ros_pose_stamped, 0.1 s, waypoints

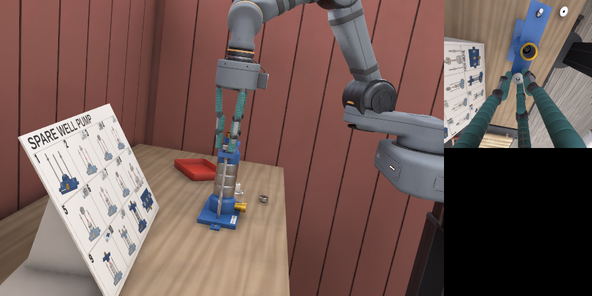R 551 118 211, 0 0 -100, -51 -86 0, 28. Base. Camera 461 1018 410, 11 -97 -23, -98 -14 13
pose: {position: {x: 0.5505, y: 0.1184, z: 0.2109}, orientation: {x: 0.965, y: -0.263, z: -0.001, w: 0.001}}
gripper: {position: 0.0280}
base: {forward: 0.0000, left: 0.0000, turn_left: 0.000}

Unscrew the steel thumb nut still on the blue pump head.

pose: {position: {x: 0.5498, y: 0.1188, z: 0.2109}, orientation: {x: 0.969, y: -0.248, z: -0.001, w: 0.001}}
gripper: {position: 0.0183}
base: {forward: 0.0000, left: 0.0001, turn_left: 0.000}
